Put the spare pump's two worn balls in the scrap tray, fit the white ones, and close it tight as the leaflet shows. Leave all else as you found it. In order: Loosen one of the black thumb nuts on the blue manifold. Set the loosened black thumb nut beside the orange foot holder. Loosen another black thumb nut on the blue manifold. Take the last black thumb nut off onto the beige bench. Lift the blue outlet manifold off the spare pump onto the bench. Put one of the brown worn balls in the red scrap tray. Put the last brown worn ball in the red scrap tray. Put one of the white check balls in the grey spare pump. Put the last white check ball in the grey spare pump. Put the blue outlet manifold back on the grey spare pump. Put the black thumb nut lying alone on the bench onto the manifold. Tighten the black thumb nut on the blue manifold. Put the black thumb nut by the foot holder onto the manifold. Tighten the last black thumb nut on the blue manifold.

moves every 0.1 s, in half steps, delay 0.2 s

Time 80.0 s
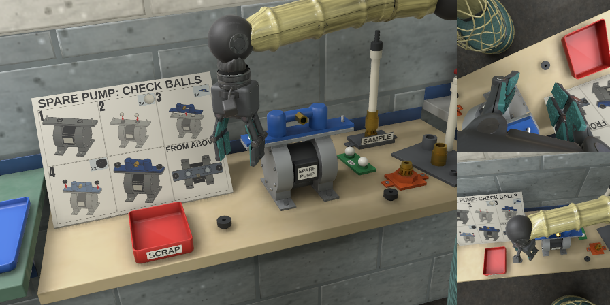C527 R503603470500600500414500551064e618540502

R555446543499546498500
R562458549501546498500
R566470555500544500500
R568478557500544500500
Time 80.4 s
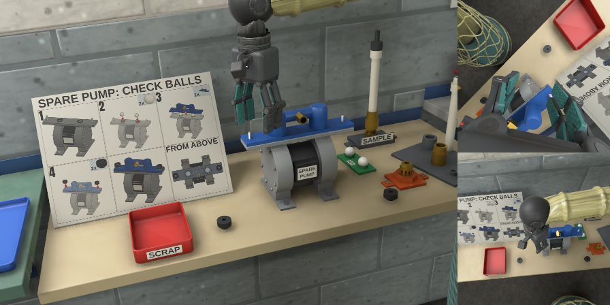C527 R515591479500600500436500577064e632532502

R566484556501542498500
R563490552501540498500
R551492542500534500500
R537496532500522500500
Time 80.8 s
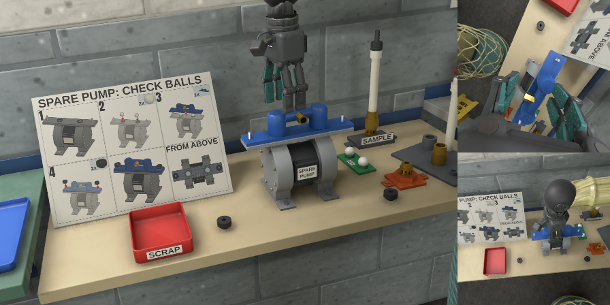C527 R529588491499600500464500593064e648527504

R520498518501512498500e519504505
R507500506e505504503
hold
R500500500500500500500
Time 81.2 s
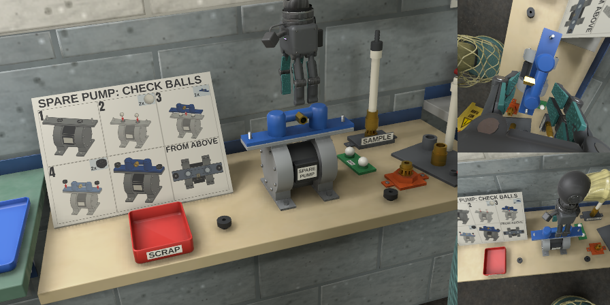C527 R535587496500600500475500597064e654528504

hold
hold
R500520500
R501540498
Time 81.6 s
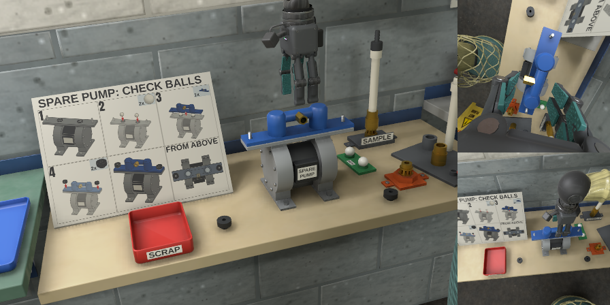C527 R535587496500600500475500597064e654527504

R500550500500502500500
R500548500
R501540498
R498530499
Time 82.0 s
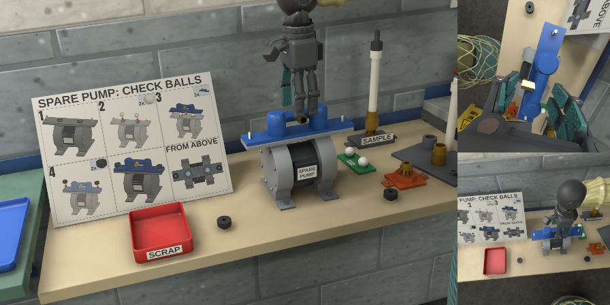C527 R535597496500600500476500597064e653531506

R500516500
R500506500
hold
R501500498500500500470
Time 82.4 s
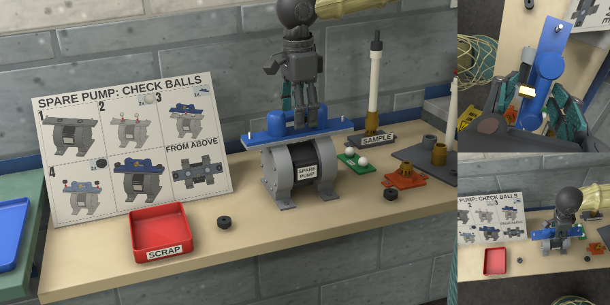C527 R535601496500600500476500597064e653533507

hold
hold
hold
hold
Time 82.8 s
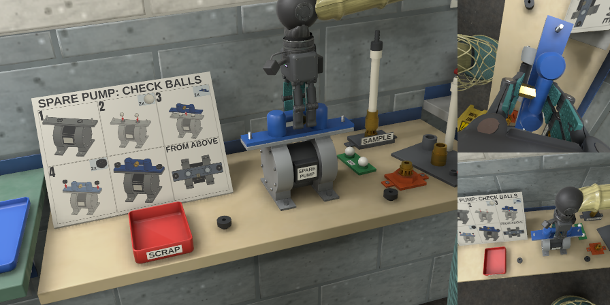C527 R535601496500600500476500597045e653533507

hold
R500486500
R500472500
R500456500
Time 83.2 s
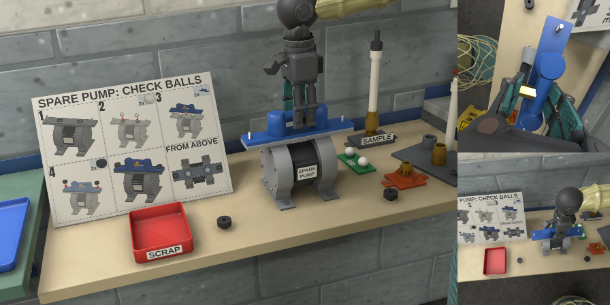C527 R535601496500600500476500597045e653532507

R499446496
R505442483
R513452464
R521484442
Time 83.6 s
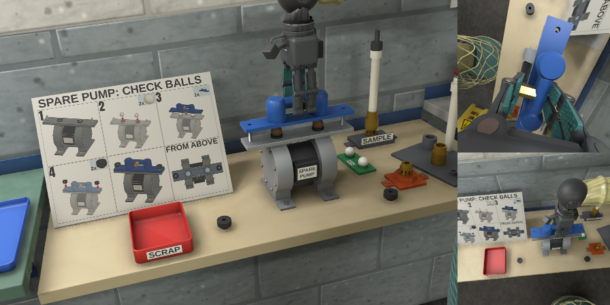C527 R535590494500600500476500597045e654528504

R524516426
R521544421
R518558424
R515572434
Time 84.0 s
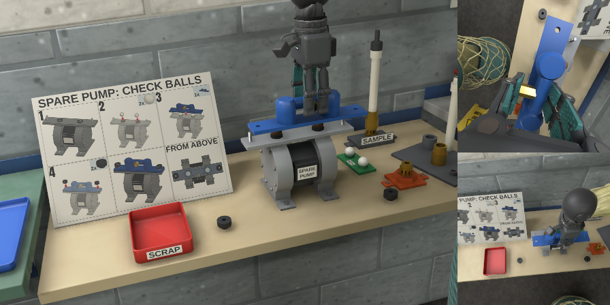C527 R540592479499600501476499597045e657524503

R512582445e482526514
R507592458
R504596470
R502592478
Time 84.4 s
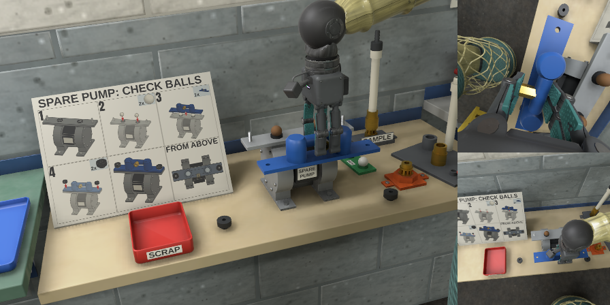C527 R542610467500600500476500597045e653529505

R500586484
R499568487
R500550492
R502538494
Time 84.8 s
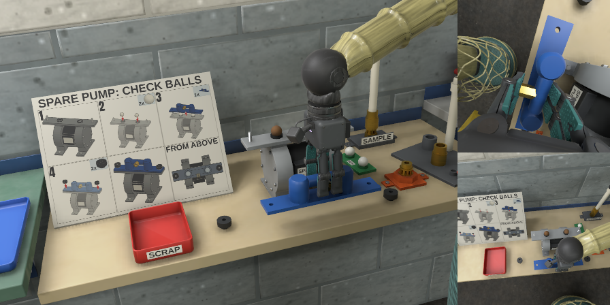C527 R542629464500600500476500597045e647535508

R501532496
R501528498
R500524500
R500514500
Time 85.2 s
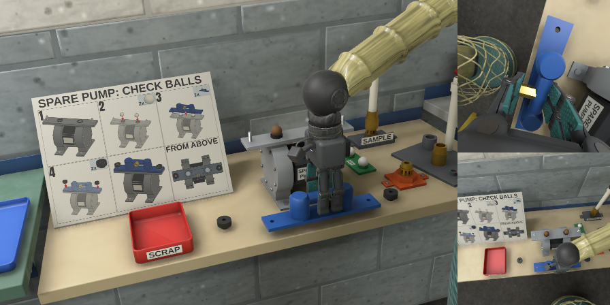C527 R542637463500600500476500597045e645539509

hold
hold
hold
R500498500500498500516
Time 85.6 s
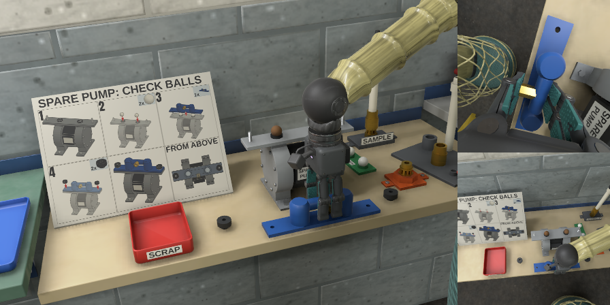C527 R542639463500600500476500597045e644539509

hold
hold
R500500500
R500488500
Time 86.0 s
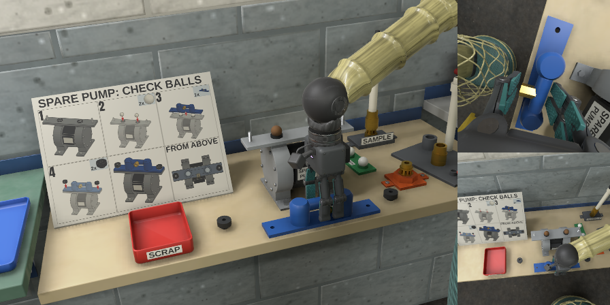C527 R542639463500600500475500597061e644539509

R500464500
R502434501501508502482
R508412502507522506500
R513406507512536511500
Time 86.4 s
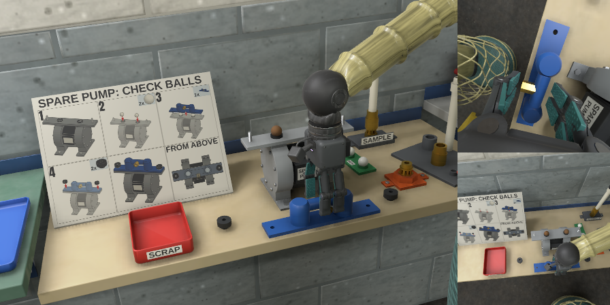C527 R543631463499600500477499597059e647535508

R515412521516546519500e558426461
R514422535517552523500e564434461
R512432551516556525500
R509438560513556528500
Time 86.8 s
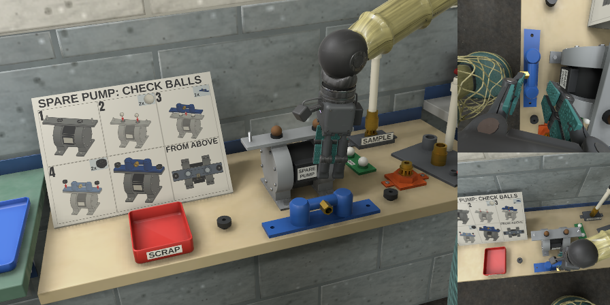C527 R546612467488598513511488599043e659520500

R507444568511554530500
R505452576510552532500
R500460579507550535500
R499470576505548534500e542492490
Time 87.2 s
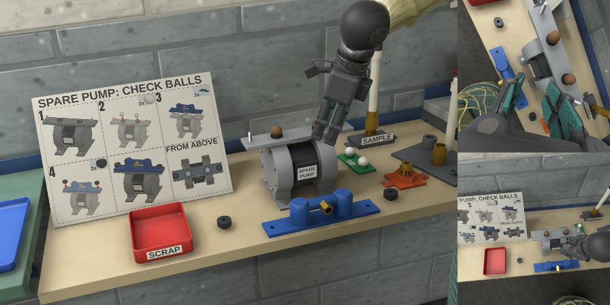C527 R547599482475592529552488584043e672511493

R497478576505544534500e532500498
R494488563505534530500
R495496544503524521500
R495500526501514511500
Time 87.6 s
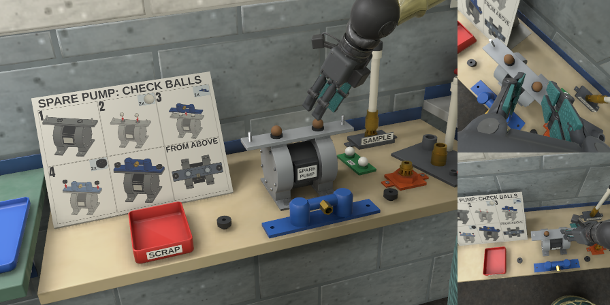C527 R547594498464584541578502563043e680510492

R497502510501506504500
R499502502
hold
hold
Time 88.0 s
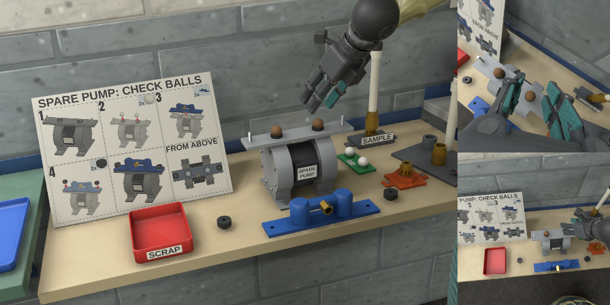C527 R546594501463582544582506558043e680511492

hold
R495514503
R492528508
R494534509
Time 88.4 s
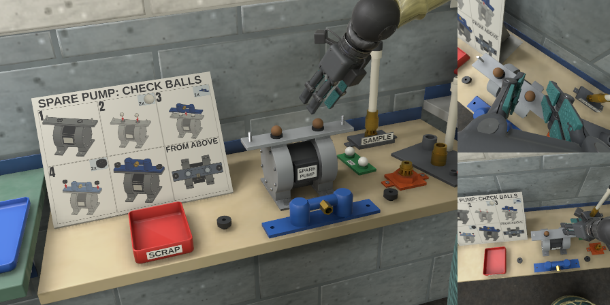C527 R546595501463582544581506558043e680511492

R497532505
R498526501
R498522499
hold
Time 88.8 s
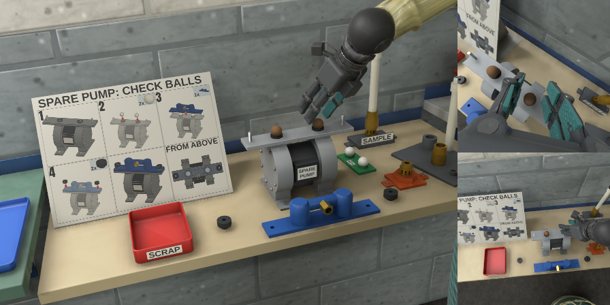C527 R545602503463582544581506558043e677514495

hold
hold
R500500500500500500470
hold
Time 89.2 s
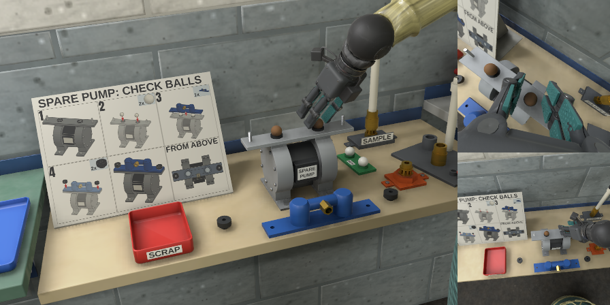C527 R545604503463582544581506558043e676514495

hold
hold
hold
hold
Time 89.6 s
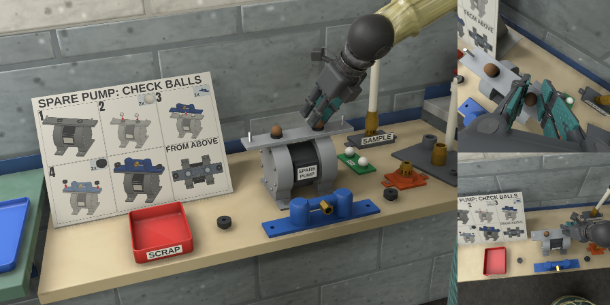C527 R545604503463582544581506558023e677514495

hold
hold
R498476499
R493454496
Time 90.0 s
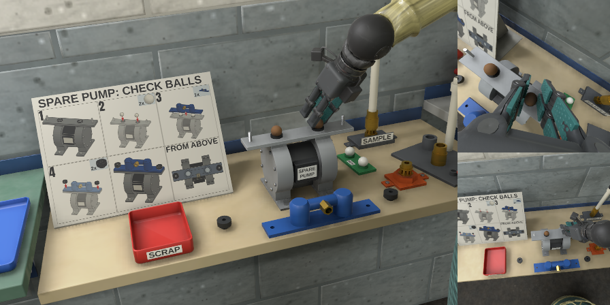C527 R545604503463582544581506558023e677514495

R476454481500496500500
R455470466500492500500
R432486451500490500500
R419494439498488499500
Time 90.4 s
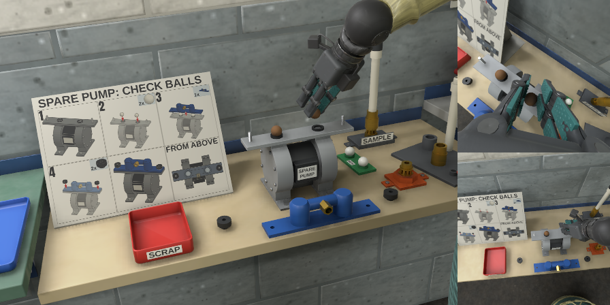C527 R540595499461582543580506560023e674510493

R415498437498486501500
R415500438499486502500
R414508442499486502500
R411516446498486501500e415518503
